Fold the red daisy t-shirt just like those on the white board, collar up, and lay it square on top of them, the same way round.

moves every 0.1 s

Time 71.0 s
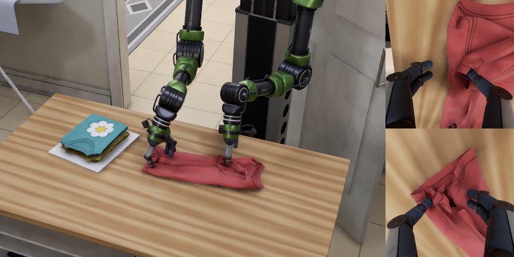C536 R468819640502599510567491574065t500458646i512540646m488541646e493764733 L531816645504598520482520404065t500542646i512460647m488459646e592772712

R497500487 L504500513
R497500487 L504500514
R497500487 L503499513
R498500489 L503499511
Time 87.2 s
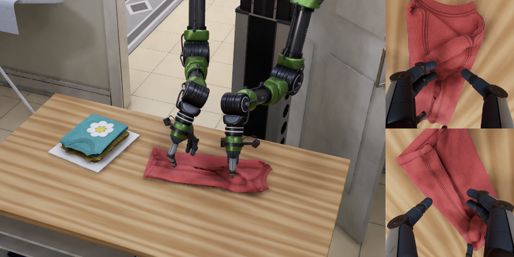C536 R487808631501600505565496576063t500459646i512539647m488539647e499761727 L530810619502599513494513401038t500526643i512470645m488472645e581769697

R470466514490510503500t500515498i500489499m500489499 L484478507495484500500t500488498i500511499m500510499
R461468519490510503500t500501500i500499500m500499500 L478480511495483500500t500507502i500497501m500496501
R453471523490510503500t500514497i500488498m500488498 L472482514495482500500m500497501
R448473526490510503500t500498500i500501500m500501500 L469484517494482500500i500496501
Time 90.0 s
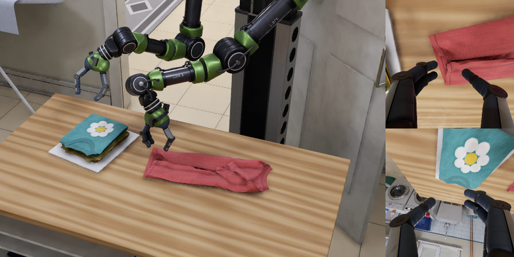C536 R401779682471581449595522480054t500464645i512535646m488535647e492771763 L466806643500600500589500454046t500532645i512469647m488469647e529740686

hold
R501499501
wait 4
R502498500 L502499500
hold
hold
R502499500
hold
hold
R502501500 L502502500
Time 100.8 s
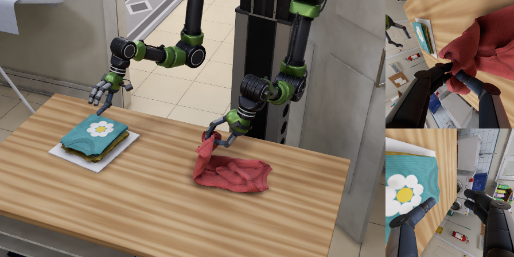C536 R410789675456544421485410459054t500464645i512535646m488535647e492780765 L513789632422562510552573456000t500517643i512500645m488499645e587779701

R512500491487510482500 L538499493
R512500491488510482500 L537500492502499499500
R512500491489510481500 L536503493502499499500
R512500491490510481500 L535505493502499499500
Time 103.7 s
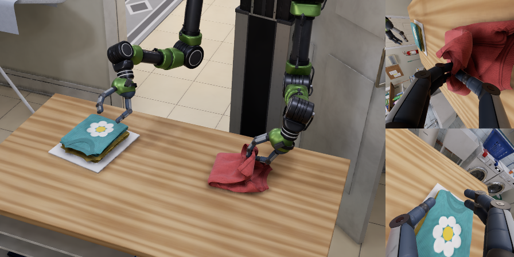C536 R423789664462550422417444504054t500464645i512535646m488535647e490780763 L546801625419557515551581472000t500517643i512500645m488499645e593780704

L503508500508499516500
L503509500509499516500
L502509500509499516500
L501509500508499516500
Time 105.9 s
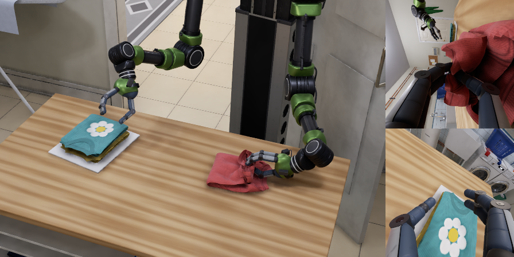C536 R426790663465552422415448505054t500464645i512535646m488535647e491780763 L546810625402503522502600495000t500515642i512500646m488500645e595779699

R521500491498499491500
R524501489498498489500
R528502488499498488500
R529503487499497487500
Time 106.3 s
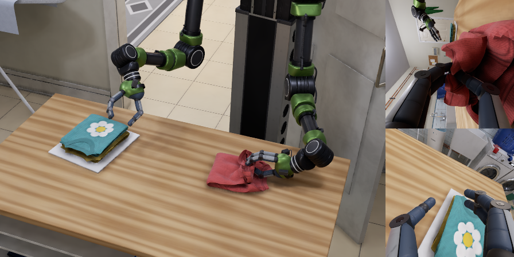C536 R435790659473554421409459504054t500464645i512535646m488535647e491780762 L546810625402503522502600495000t500515642i512500646m488500645e595779699

R531503487499497486500
R531504487500497485500
R531504487500497485500
R531505488501497485500
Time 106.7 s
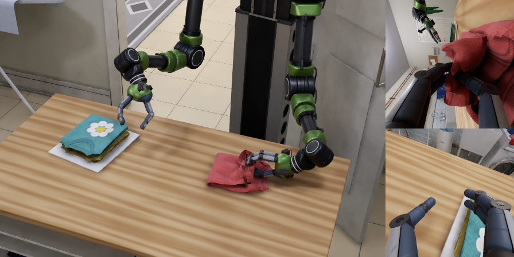C536 R445792654484558420403475501054t500464645i512535646m488535647e491780761 L546810625402503522502600495000t500515642i512500646m488500645e595779699

R531506488502497485500
R531506488502497485500
R531507488503496485500
R531507488503496484500
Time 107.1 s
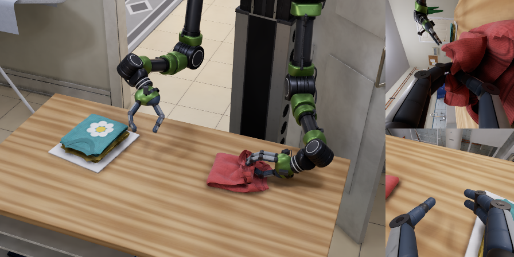C536 R456794650498562422400492497054t500464645i512535646m488535647e491780760 L546810625402503522502600495000t500515642i512500646m488500645e595779699

R530507488504496484500
R530507488505496484500
R530508488506496484500
R531509489507496484500
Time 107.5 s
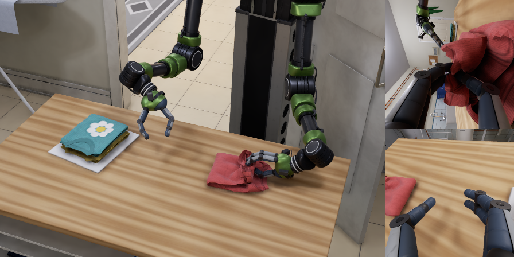C536 R466797646513566426401511493054t500464645i512535646m488536647e490779757 L546810625402503522502600495000t500515642i512500646m488500645e595779699

R530509489507496484500
R530509489508496484500
R530510489508495483500
R530510488509495483500
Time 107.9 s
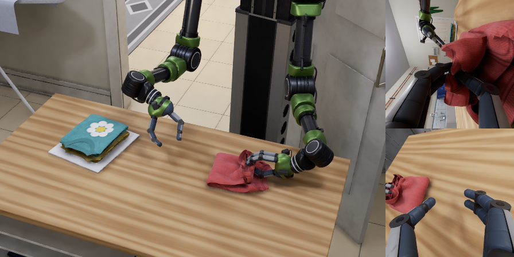C536 R477801642529569434405530490054t500464645i512535646m488536647e488778752 L546810625402503522502600495000t500515642i512500646m488500645e595779699

R530510489510495483500
R530510489511495483500
R530511489513496483500
R530512489514496483500
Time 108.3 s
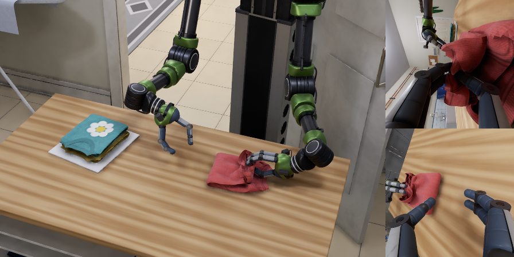C536 R487805639546570446414549491054t500464645i512535646m488536647e486776745 L546810625402503522502600495000t500515642i512500646m488500645e595779699

R529513489515496483500
R529513490515495483500
R527513490516495483500
R526513491517496484500
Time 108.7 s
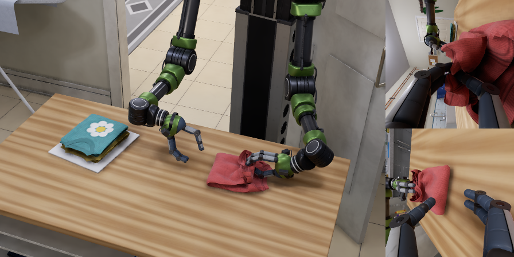C536 R497809636562568461425566497054t500464645i512535646m488536647e484773737 L546810625402503522502600495000t500515642i512500646m488500645e595779699

R523512493517497485500
R520511494516497487500
R516509496514498489500
R513507497512498491500
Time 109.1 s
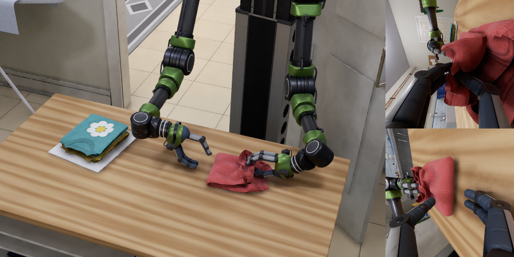C536 R504813634573564476436576508054t500464645i512535646m488536647e482769727 L546810625402503522502600495000t500515642i512500646m488500645e595779700

R509505498510499493500
R506503499507499495500
hold
hold
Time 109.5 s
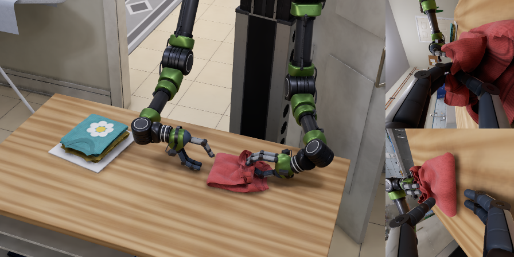C536 R506814633577562482440579514054t500464645i512535646m488536647e481766723 L546810625402503522502600495000t500515642i512500646m488500645e595779700

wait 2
R501500501
R502501500500500501500
R505502500
R507503499500500502500
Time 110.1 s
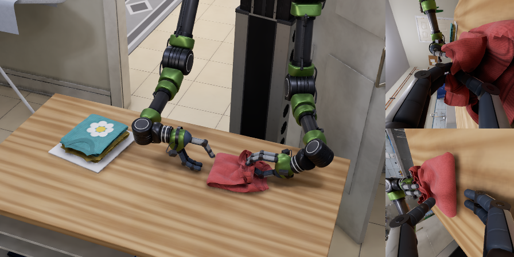C536 R507815633576562482439578514054t500464645i512535646m488536647e482766722 L546810625402503522502600495000t500515642i512500646m488500645e595779700

R510504499501500502500
R511504499501500503500
R511503499
R512502498500500503500
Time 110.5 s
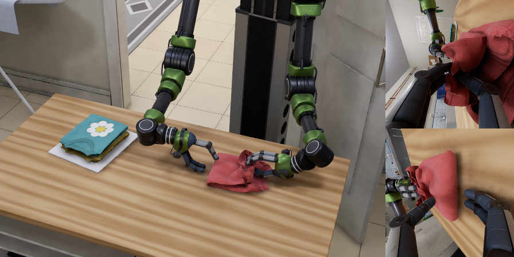C536 R510816632575564483437577514054t500464645i512535646m488536647e483766722 L546810625402503522502600495000t500515642i512500646m488500645e595779700

R513501498
R513500498
R513500498
R514499498
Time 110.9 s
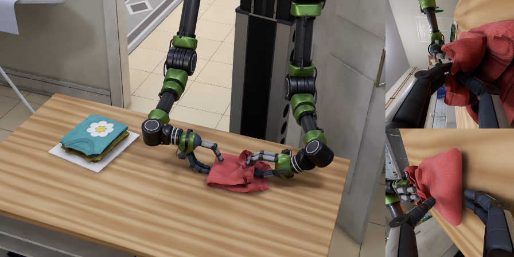C536 R515817631573566483436575514054t500464645i512535646m488536647e485766722 L546810625402503522502600495000t500515642i512500646m488500645e595779700

R515499498
R515499498
R512499498
R509499499
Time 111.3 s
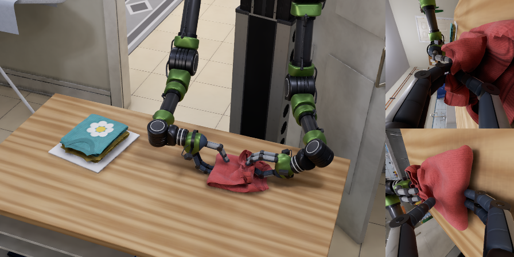C536 R520817630573566483436575514054t500464645i512535646m488536647e487767722 L546810625402503522502600495000t500515642i512500646m488500645e595779700

hold
hold
hold
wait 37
R499499502500500499500t500501500i500499500m500498500
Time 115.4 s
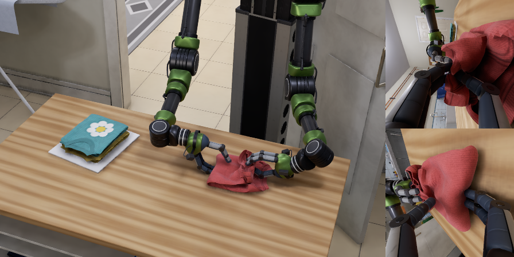C536 R521817630573566483436575514054t500464645i512535646m488536647e488767722 L546810625402503522502600495000t500515642i512500646m488500645e595779700

R498499502500500498500t500505500i500495500m500495500
R497500502499500497500
R497500502499500496500t500505500i500495500m500495500
R497500502499500496500t500505500i500495500m500495500
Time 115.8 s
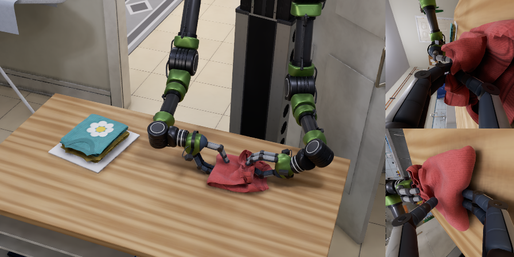C536 R520817630576563482439578514045t500469645i512531646m488531647e487766722 L546810625402503522502600495000t500515642i512500646m488500645e595779700

R497499502499500496500t500504500i500495500m500495500
R497500502499500497500t500504500i500495500m500495500
R498500502499500497500t500504500i500495500m500495500
R498500502499500496500t500504500i500496500m500495500
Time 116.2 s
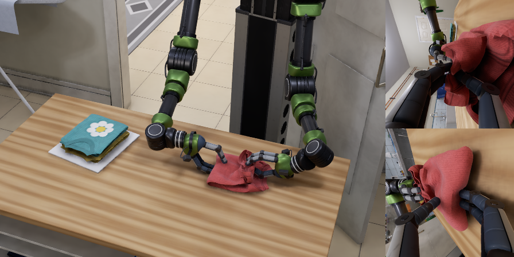C536 R519817630578560482442580513034t500474645i512525646m488525647e486765721 L546810625402503522502600495000t500515642i512500646m488500645e595779700

R497501502499500496500t500504500i500496500m500495500
R497501502499500497500t500504500i500496500m500495500
R497501502499500497500t500504500i500496500m500495500
R498501502t500504500i500496500m500494500
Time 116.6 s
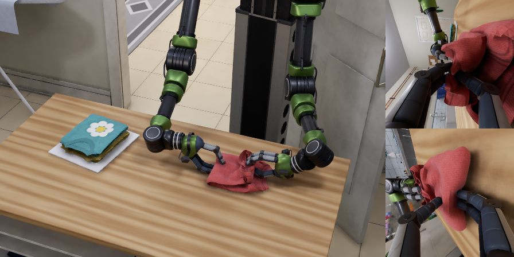C536 R518818630580556481445583512024t500479645i512521646m488520647e485764719 L546810625402503522502600495000t500515642i512500646m488500645e595779700

R498501502t500504500i500496500m500494500
R499502502t500504500i500496500m500494499
R498502502t500504500i500496500m500494499
R498502502t500504500i500496500m500494500
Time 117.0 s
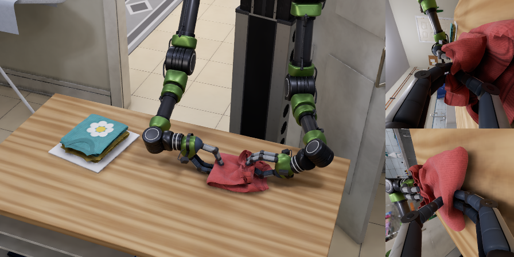C536 R518819631581556481446583512015t500483645i512516646m488513646e484764718 L546810625402503522502600495000t500515642i512500646m488500645e595779700

R498502502t500504500i500496500
Rt500504500i500495500m500495500
Rt500505500i500495500m500494500
R500500501t500505500i500495500m500494499
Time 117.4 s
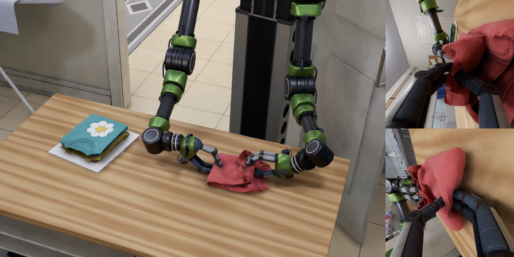C536 R517819631581556481446583512006t500487646i512512647m488509647e484763718 L546810625402503522502600495000t500515642i512500646m488500645e595779700

Rt500505500i500495500m500494499
Rt500506500i500495500m500493499
Rt500506499i500494499
Rt500502499i500493499m500493499
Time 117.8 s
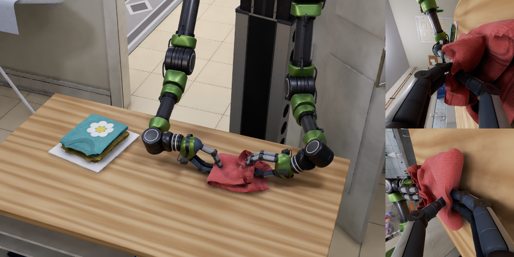C536 R517819631581556481445583512002t500489647i512509647m488507648e484763717 L546810625402503522502600495000t500515642i512500646m488500645e595779700

Ri500493499m500497498
Ri500493499m500497498
Rt500505498i500497499m500495498
Rt500518492i500488494m500485494
Rt500529484i500480488m500476488
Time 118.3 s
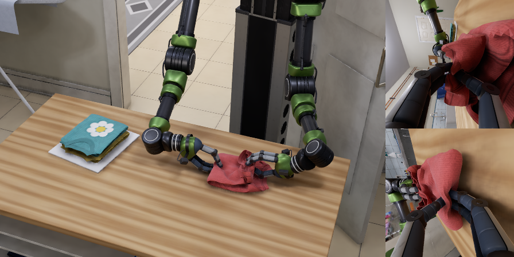C536 R517819631581556481445583512001t500488646i512506648m488506648e484763717 L546810625402503522502600495000t500515642i512500646m488500645e595779700

Rt500535478i500474484m500471483
Rt500534478
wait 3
Lt500476488i500521487m500520488
Lt500483494i500510493m500510493
Lt500495500i500493499m500494499
Lt500502503i500484501m500485501
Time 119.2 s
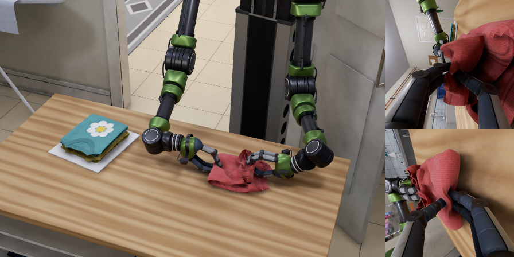C536 R517819631581556481445583512000t500489646i512505647m488506648e484763717 L546810625402503522502600495001t500513643i512495645m488495645e595779700

Lt500504503i500484501m500485501
Lt500506503i500487501m500486501
Lt500503502i500495501m500494501
Lt500501500m500499500
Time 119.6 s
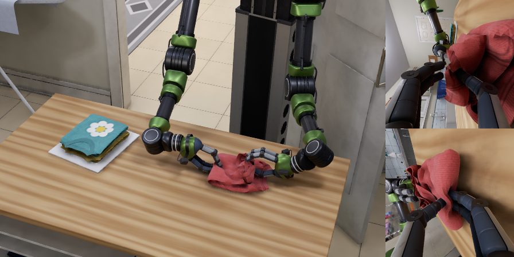C536 R517819631581556481445583512000t500489646i512505647m488506648e484763717 L546810625402503522502600495019t500518645i512482647m488482646e595779700

Li500501500m500502500
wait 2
L502499501i500501500
L505500500500500499500
L509500499500500498500
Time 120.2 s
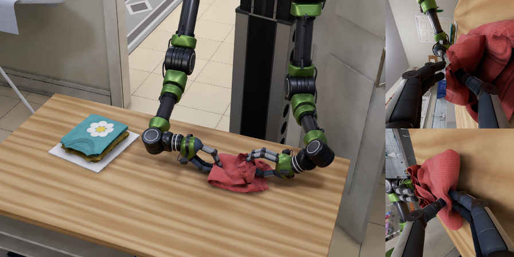C536 R517819631581556481445583512000t500489646i512505647m488506648e484763717 L547810625402504522503600495018t500518645i512483647m488483646e595779699

L513500498499500497500
L516500497499500497500
L518501497499500496500
L518501497499500496500
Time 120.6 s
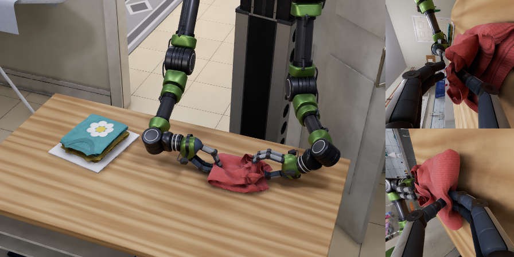C536 R517819631581556481445583512000t500489646i512505647m488506648e484763717 L552811624403508522507600495018t500518645i512483647m488483646e596779698

L518501497499500496500
L517501496498500494500
L517500496498500493500
L516500497498500492500
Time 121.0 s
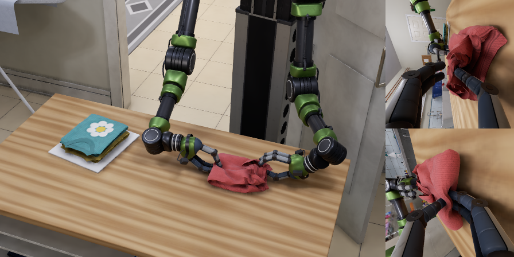C536 R517819631581556481445583512000t500489646i512505647m488506648e484763717 L558811622403514521513599493018t500518645i512483647m488483646e597779697

L515500497498500492500
L515501498498500492500
L514501498498500492500
L514501498498500492500
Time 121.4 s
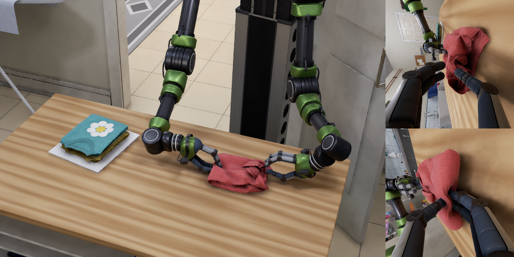C536 R517819631581556481445583512000t500489646i512505647m488506648e484763717 L563812621405524521522597491018t500518645i512483647m488483646e597779696

L512500498498500492500
L511500498498500493500
L509500498498500494500
L507500499499500495500
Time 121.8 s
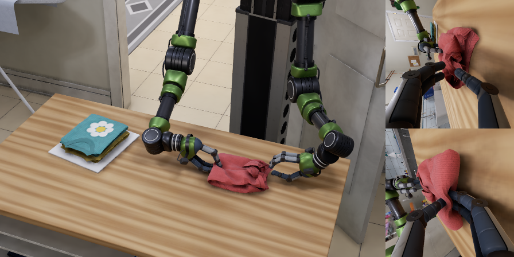C536 R517819631581556481445583512000t500489646i512505647m488506648e484763717 L567813620407532520530595489018t500518645i512483647m488483646e598779696

hold
hold
hold
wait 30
L500498501499500499500t500504500i500495500m500495500
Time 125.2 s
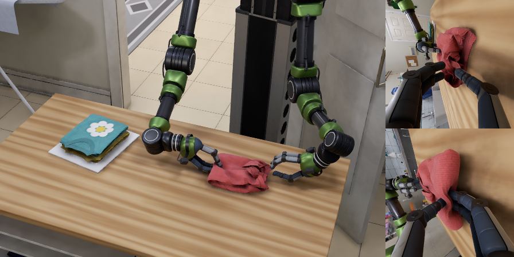C536 R517819631581556481445583512000t500489646i512505647m488506648e484763717 L568813620408533520532594489018t500518645i512483647m488483646e598779696

L500497501499500498500t500513500i500487500m500487500
L499494502498501497500t500521500i500479500m500479500
L498491502497501496500t500525500i500474500m500474500
L497487502495501494500t500527500i500472500m500472500
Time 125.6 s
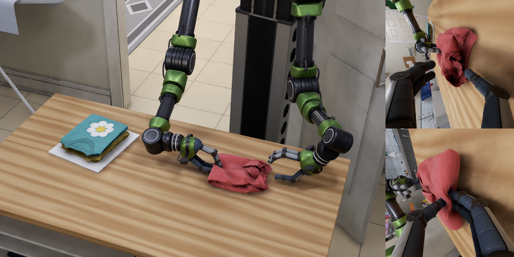C536 R517819631581556481445583512000t500489646i512505647m488506648e484763717 L568811620409537520535593487064t500541646i512461647m488460647e597779696

L497485502494501493500t500527500i500472499m500472500
L496482503493502491500t500523500i500476499m500475500
L495481503493502490500t500516499i500484499
L494481502492502489500
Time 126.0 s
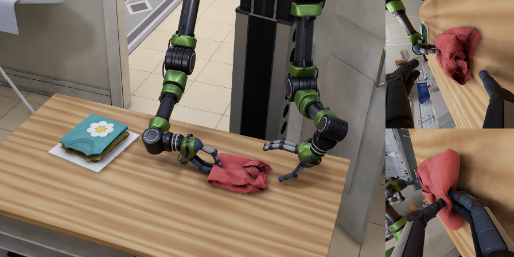C536 R517819631581556481445583512000t500489646i512505647m488506648e484763717 L566806620414548518545587479118t500568646i512433647m488432647e596779698

L493483503492502488500t500503500
L492487503491502488500
L491490504490502487500
L491493503489503487500
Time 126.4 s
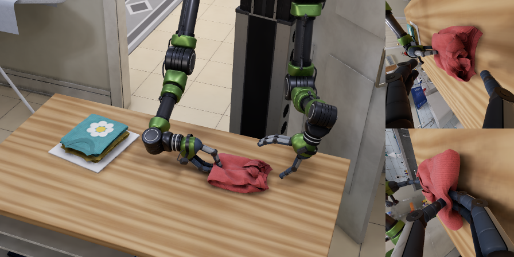C536 R517819631581556481445583512000t500489646i512505647m488506648e484763717 L564802621423562514556577470121t500570646i512432647m488431647e595780700

L490495504489504486500
L489496504488504485500
L488496504488504485500
L488496504488504485500
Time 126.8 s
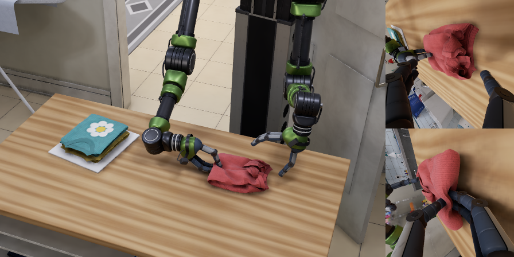C536 R517819631581556481445583512000t500489646i512505647m488506648e484763717 L561801621436576509567561458121t500570646i512432647m488431647e593780704

L487497504488505485500
L487498504488505485500
L487498503488504485500
L487498502489503485500
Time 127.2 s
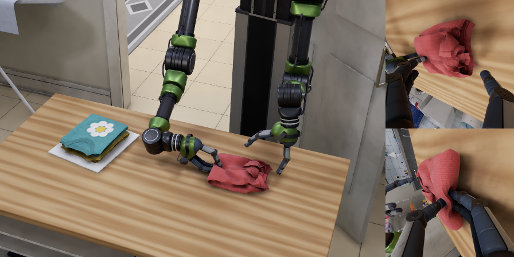C536 R517819631581556481445583512000t500489646i512505647m488506648e484763717 L557801622451587501574542447121t500570646i512432647m488431647e592780707

L487499501491502485500
L487503499494500485500
L487506497497499486500
L486510496499498486500
